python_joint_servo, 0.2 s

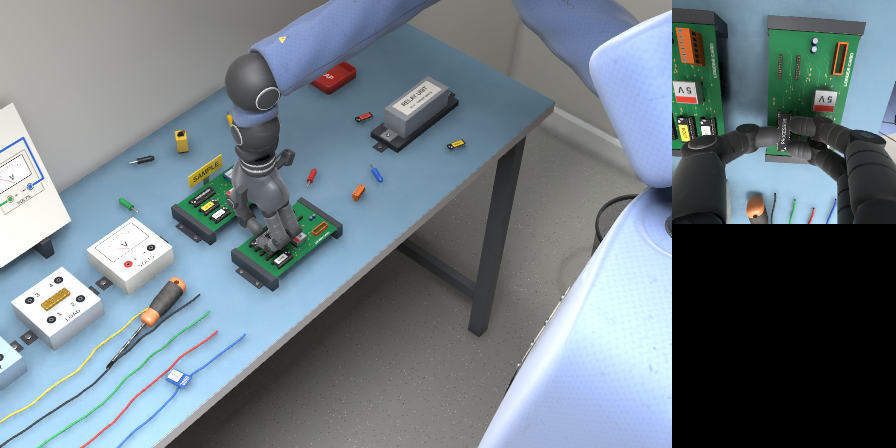R joints 98 25 -114 100 -69 3 -15, 759 -76 42, 1 -1 -100, -100 1 -1, 8, tips 0 -16 159, 15 15 160, -15 14 160. Torso joints 713. Base. Camera -119 744 1373, 44 -51 -74, -75 -66 1
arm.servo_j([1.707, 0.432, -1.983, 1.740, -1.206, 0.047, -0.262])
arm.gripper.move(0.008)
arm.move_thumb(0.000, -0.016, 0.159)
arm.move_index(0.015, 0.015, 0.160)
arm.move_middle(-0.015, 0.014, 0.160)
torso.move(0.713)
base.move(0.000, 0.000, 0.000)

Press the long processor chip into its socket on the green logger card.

arm.servo_j([1.702, 0.431, -1.984, 1.737, -1.202, 0.045, -0.267])
arm.gripper.move(0.000)
arm.move_thumb(0.000, -0.008, 0.154)
arm.move_index(0.015, 0.008, 0.157)
arm.move_middle(-0.015, 0.008, 0.157)
